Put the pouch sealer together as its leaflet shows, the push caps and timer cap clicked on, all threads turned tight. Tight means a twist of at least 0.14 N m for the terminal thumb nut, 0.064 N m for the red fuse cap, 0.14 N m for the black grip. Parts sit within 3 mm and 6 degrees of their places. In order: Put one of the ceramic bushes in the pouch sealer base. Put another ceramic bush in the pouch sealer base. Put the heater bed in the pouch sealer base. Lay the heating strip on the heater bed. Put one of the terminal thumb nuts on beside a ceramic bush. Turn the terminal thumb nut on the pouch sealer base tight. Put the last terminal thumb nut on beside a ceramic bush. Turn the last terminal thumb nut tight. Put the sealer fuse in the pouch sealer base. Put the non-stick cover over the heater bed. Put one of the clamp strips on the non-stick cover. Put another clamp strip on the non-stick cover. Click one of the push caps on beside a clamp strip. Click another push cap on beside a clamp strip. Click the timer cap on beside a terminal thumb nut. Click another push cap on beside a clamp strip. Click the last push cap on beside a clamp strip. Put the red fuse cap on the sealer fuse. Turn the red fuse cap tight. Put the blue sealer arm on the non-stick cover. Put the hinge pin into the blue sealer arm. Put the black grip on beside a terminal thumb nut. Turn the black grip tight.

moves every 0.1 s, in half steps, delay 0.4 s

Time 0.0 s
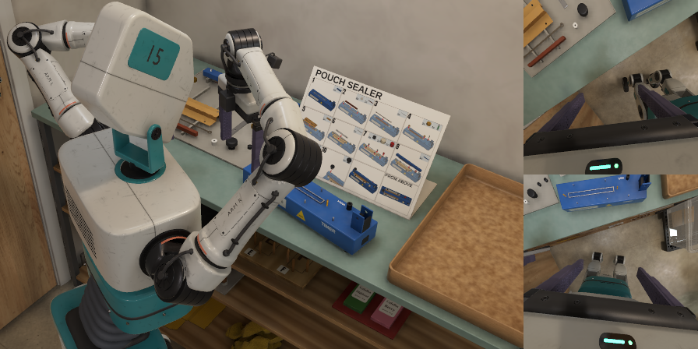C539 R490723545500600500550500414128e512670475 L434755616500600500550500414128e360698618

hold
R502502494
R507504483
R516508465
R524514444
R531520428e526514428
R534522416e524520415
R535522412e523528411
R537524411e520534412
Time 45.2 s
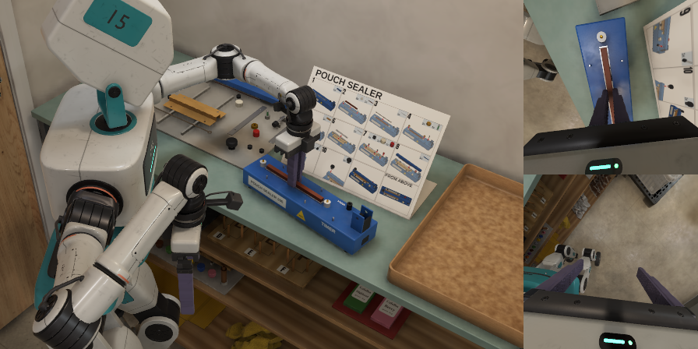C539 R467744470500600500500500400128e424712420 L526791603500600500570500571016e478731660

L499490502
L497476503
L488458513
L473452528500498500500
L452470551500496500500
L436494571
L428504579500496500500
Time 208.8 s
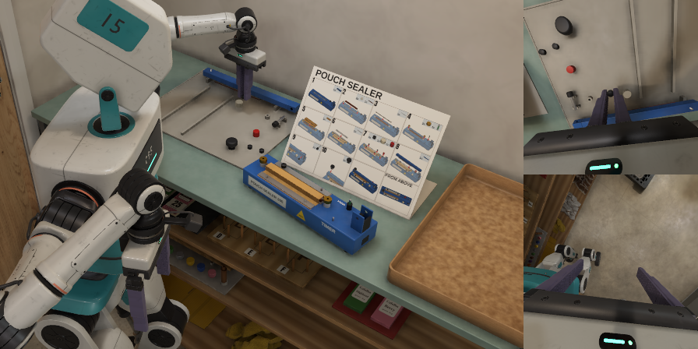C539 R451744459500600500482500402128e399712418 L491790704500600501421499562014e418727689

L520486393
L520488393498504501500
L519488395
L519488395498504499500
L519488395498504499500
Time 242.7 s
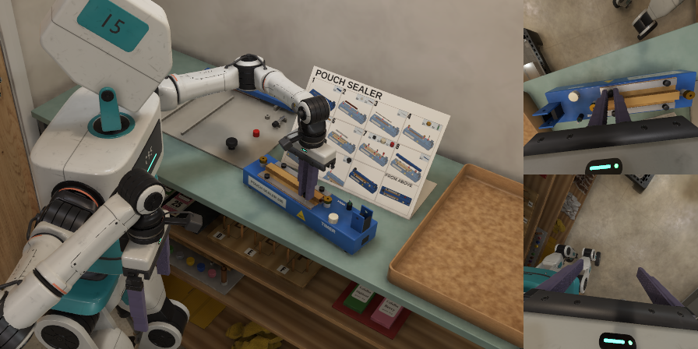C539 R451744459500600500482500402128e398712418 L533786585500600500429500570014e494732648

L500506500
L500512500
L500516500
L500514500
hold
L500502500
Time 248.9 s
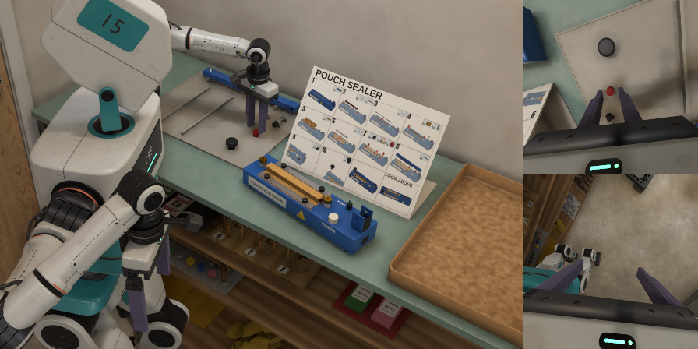C539 R451744459500600500482500402128e398712418 L500801679500600500428500570037e426728689

hold
L500500500
hold
hold
L500500500500500500477
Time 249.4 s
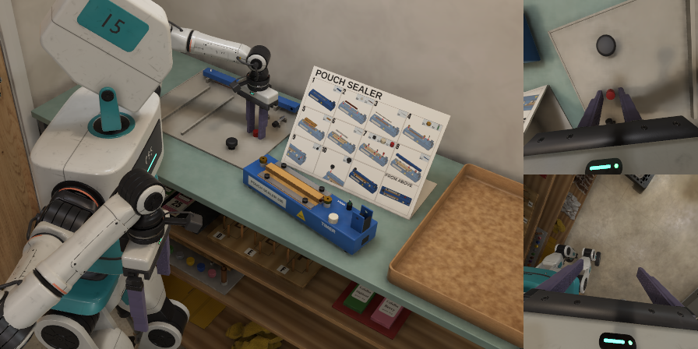C539 R451744459500600500482500402128e398712418 L500806679500600500428500570037e427728689

hold
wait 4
L500492500500500500494
L500480500
L501458496
L506434487
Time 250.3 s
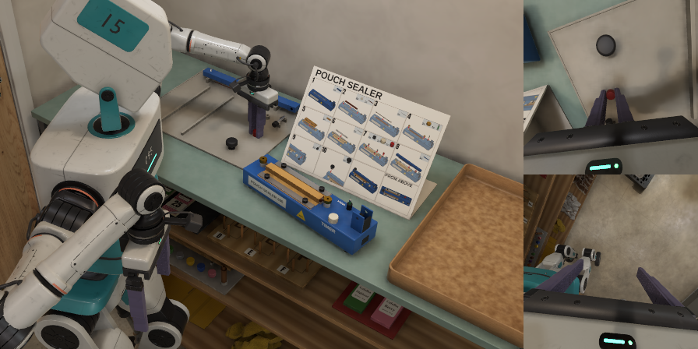C539 R451744459500600500482500402128e398712418 L500806679500600500428500570020e427728689

L517432463
L530450431499498502500
L542466410
L546476403
L546478403
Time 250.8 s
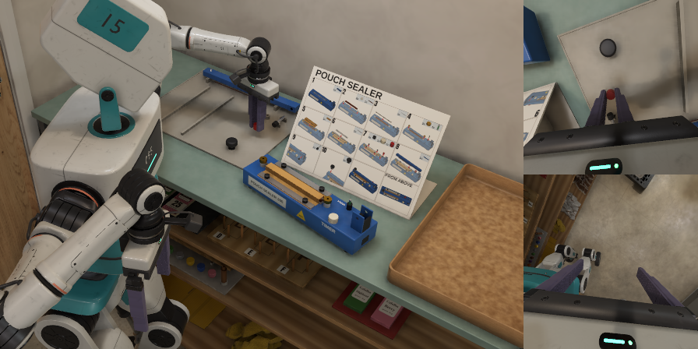C539 R451744459500600500482500402128e398712418 L501796677500600500428500570020e426728689

L546476403498498499500
L547474405
Re502500501 L551478406500498500500e590500461
L556482406
L556484406
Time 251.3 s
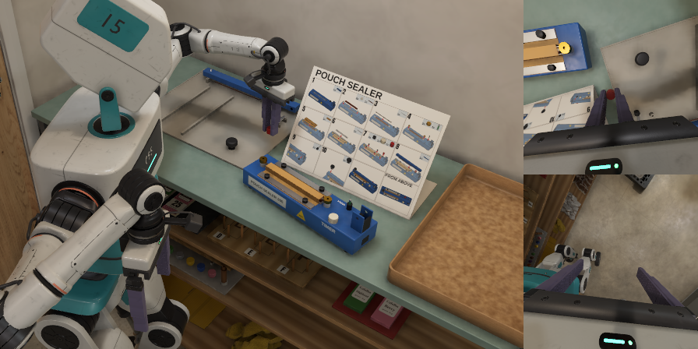C539 R451744459500600500482500402128e398712418 L512786654500600501428499569020e445730687

L557488408499498498500
L559490409
L561490409
L563490410500498500500
L562490412
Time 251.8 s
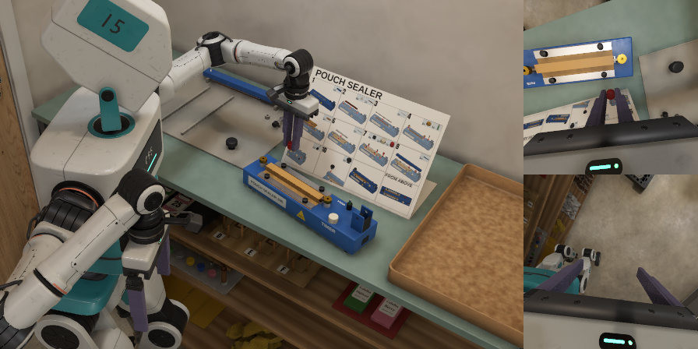C539 R451744459500600500482500402128e399712418 L526780628499600501427499568020e471731675

L564490412
L568488413499498496500
L569488416
L565498425
L552516440
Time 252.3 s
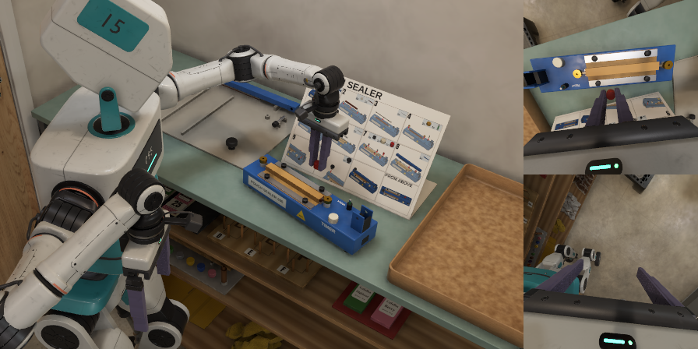C539 R451744459500600500482500402128e399712418 L543778603498600500425499566020e491729653

L535524464
L516524486
L504520499
L501516502
L501510502
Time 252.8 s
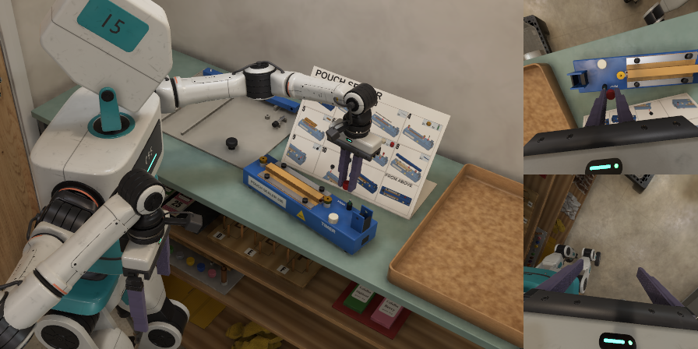C539 R451745459500600500482500402128e399712418 L560777581499600500424499566020e502726626

hold
hold
hold
L498502499
L498504499
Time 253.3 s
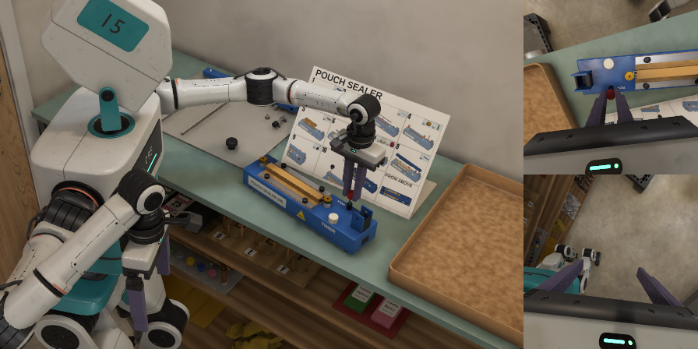C539 R451744459500600500482500402128e399712418 L562782580500600500425500566020e502728624

L500508500
L500512500
L501514498
L500512500
L500512500
L500512500
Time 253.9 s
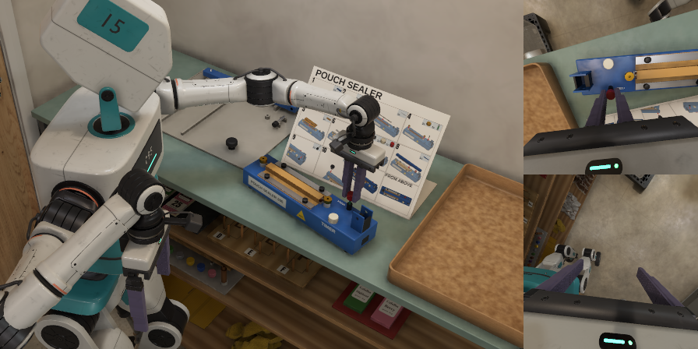C539 R451744459500600500482500402128e399712418 L562783580500600500425500566020e502729624

hold
L500502500
hold
hold
L500502500500542500500
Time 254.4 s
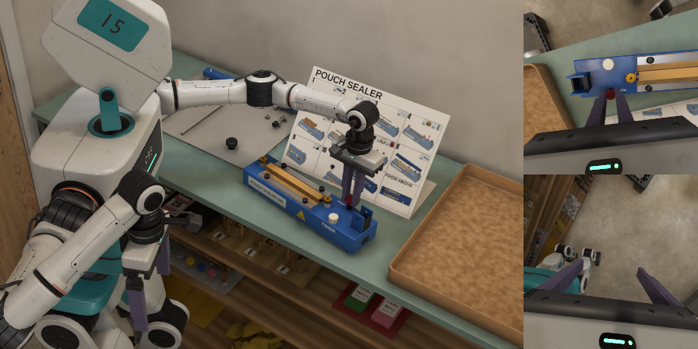C539 R451744459500600500482500402128e399712418 L561786580500600500425500566020e502730624

L500502500500584500500
L500502500500598500500
L500502500500598500500
L500502500500600500500
L500502500500600500500
L500502500500600500500
L500502500500600500500
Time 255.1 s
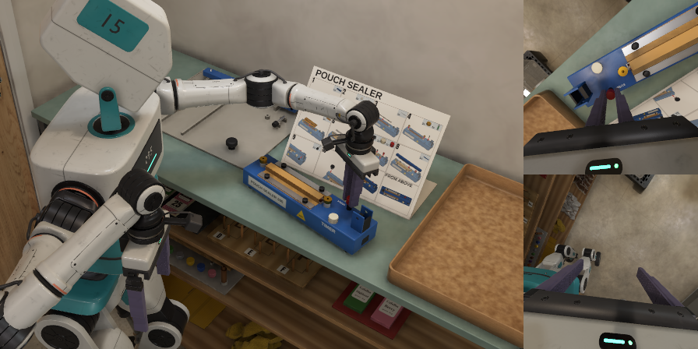C539 R451744459500600500482500402128e399712418 L562786580500600500465500594020e502730625

L500502500500600500500
L500502500502600501500
L500502500502600501500
L500502500500598500500
L500502500500598500500
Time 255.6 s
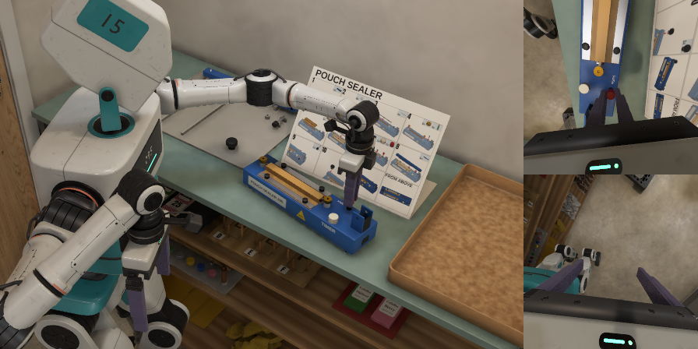C539 R451744459500600500482500402128e399712418 L561786579500600500556500583020e502729625

L500502500500600500500
L500502500500600500500
L500502500500600500500
L500502500500600500500
L502502501500600500500
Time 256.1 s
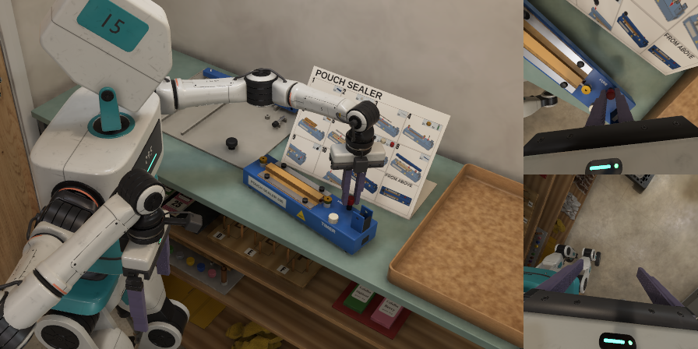C539 R451744459500600500482500402128e399712418 L561786579500600500600500503020e502729624

L502502501500600500500
L502502501501600498500
L502502501501600498500
L502500501500592500500
L502498501500556500500
